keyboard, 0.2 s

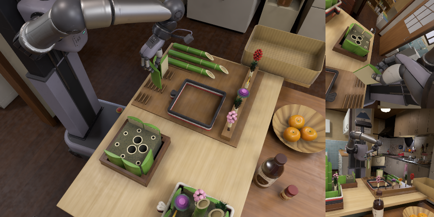R -60 621 591, 0 100 0, -82 1 -57, 6, tips 13 29 104, 20 48 105, 5 48 105, -9 36 47. Base. Camera 851, -4 83 56, 100 4 0

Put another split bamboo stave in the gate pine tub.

> s16 q9 x6
